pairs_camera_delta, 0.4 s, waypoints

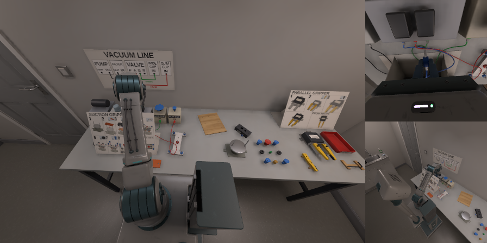R -334 -50 903, -5 81 59, 100 5 2, 14. Base. Head -87 48. Camera 789, 0 -66 -75

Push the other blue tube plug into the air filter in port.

position x=-132 y=+49 z=+57 rotation rx=+4.5 ry=-3.9 rz=+4.2 grip=-14 | base forward=+0 left=+0 turn_left=+0.0 | head pan=+0.1 tilt=+0.0
